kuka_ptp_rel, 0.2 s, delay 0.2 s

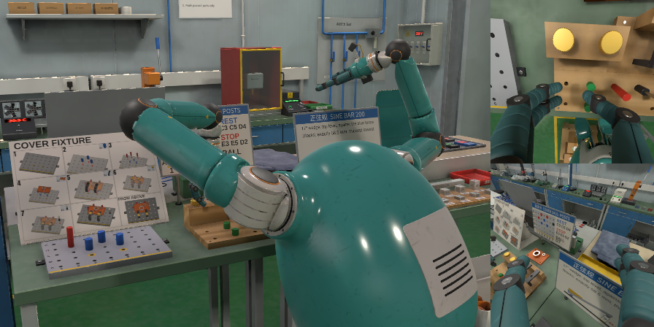R joints 31 89 70 113 96 -96 102, 405 -424 403, 88 21 -42, 28 -96 11, 126, tips 0 -75 146, 12 74 147, -12 74 147. L joints 139 48 -92 98 -66 82 -33, 473 23 107, 1 2 -100, -33 -94 -2, 30, tips 0 24 145, 12 -23 147, -12 -23 147. Torso joints 378. Base. Camera -642 956 547, 70 -67 -23, -70 -72 -1

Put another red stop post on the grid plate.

R: PTP_REL {A1 0.00, A2 0.04, A3 -0.02, A4 0.02, A5 0.01, A6 0.02, A7 0.05}
L: PTP_REL {A1 0.54, A2 -4.89, A3 1.25, A4 -1.70, A5 0.58, A6 -0.69, A7 3.45}
